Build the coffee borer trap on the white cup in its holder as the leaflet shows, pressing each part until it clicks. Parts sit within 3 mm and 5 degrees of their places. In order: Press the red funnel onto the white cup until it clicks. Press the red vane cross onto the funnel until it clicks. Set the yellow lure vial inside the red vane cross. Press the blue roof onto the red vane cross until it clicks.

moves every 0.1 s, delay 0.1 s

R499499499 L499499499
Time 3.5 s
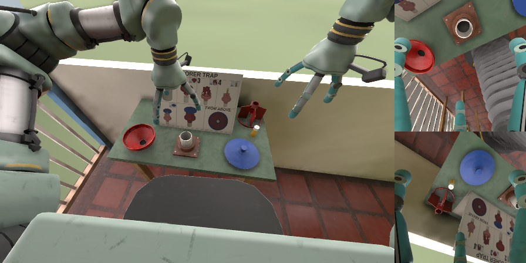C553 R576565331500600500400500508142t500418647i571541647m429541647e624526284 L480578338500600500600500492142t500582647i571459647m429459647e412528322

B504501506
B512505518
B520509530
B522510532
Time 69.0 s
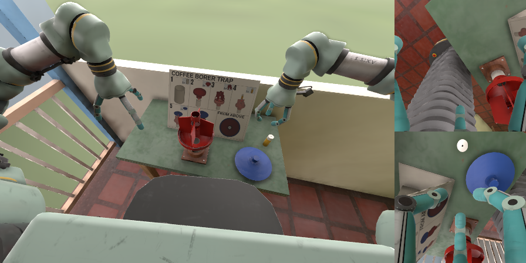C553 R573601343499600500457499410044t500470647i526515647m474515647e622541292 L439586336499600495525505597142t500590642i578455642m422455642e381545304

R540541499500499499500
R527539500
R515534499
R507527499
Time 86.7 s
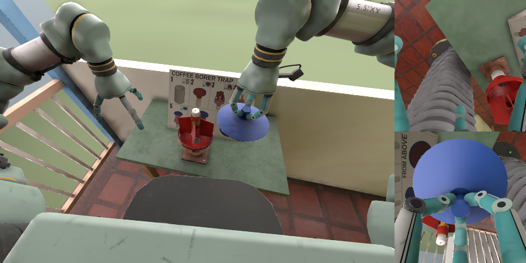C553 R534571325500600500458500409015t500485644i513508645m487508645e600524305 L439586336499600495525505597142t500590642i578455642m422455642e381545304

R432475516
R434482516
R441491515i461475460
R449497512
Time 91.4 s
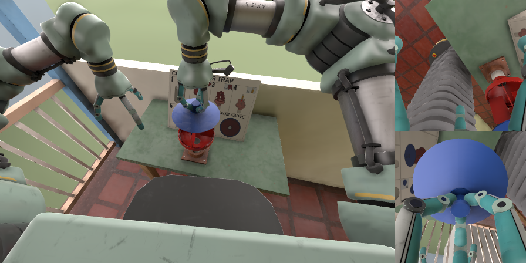C553 R499575334501600500458500409014t500485644i513508644m487508644e567524317 L439586336499600495525505597142t500590642i578455642m422455642e381545304

hold
hold
R501501499t500527483i467481472m533480472
R501503499t500510495i487492493m513492493
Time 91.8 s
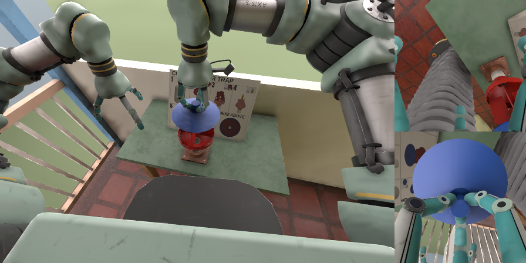C553 R499575334501600500458500409014t500485644i513508644m487508644e567523317 L439586336499600496525505597142t500590642i578455642m422455642e381545304

R501502499t500499500i500500501m500501500
R501499499t500498500i501501500m499501500
R501498499t500498500i502501500m498502500
R501497499t500497499i503502499m498502499
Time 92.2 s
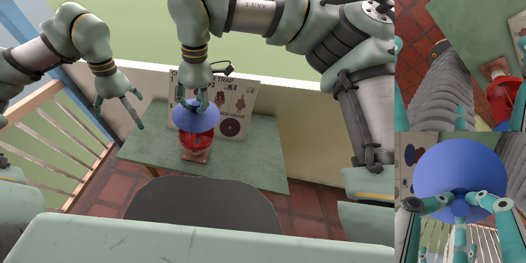C553 R499576334501600500458500409020t500482645i515509646m485509645e567524318 L439586336499600496525505597142t500590642i578455642m422455642e381545304

R501489498t500486500i513508500m487507500
R502479498t500482501i517510500m483509501
R508465497t500486502i514508501
R516456495t500493501m492504501
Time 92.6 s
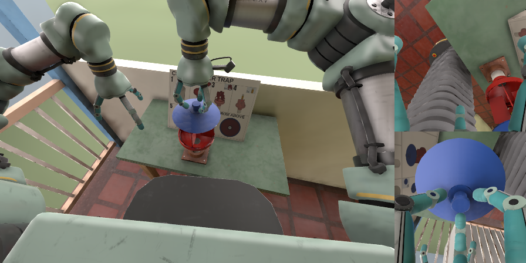C553 R499572334501600500458500409049t500467645i528516646m472516646e566522317 L439586336499600495525505597142t500590642i578455642m422455642e381545304

R535460492
R552470488
R567484485
R573492484
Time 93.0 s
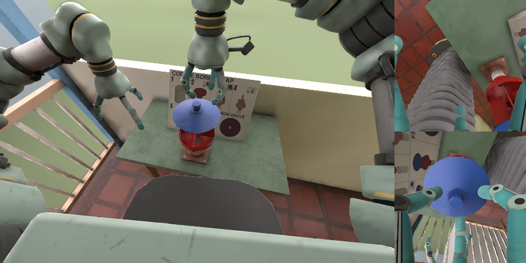C553 R509561332501600500458500409059t500463646i533519646m468519646e573514313 L439586336499600496525505597142t500590642i578455642m422455642e382545304

R573497484
R568498485
R559499486
R549499488
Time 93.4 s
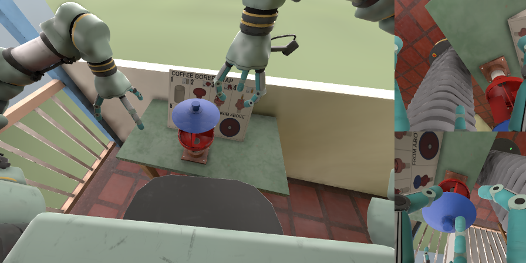C553 R530560328501600500458500409059t500463646i533519646m468519646e593514305 L439586336499600495525505597142t500590642i578455642m422455642e381545304

R534499491
hold
hold
hold
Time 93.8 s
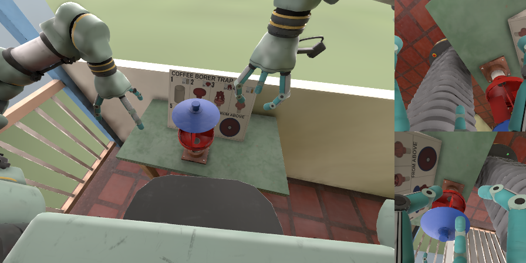C553 R540560325501600500458500409059t500463646i533519646m468519646e603515299 L439586336499600495525505597142t500590642i578455642m422455642e381545304

hold
hold
hold
hold
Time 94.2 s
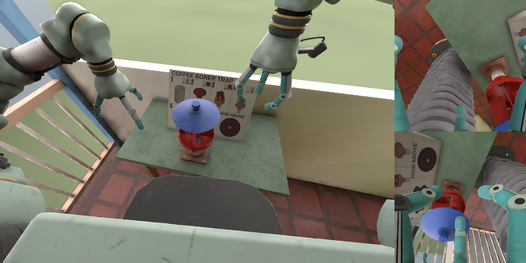C553 R541560325501600500458500409059t500463646i533519646m468519646e604515299 L439586336499600495525505597142t500590642i578455642m422455642e381545304

hold
hold
hold
hold
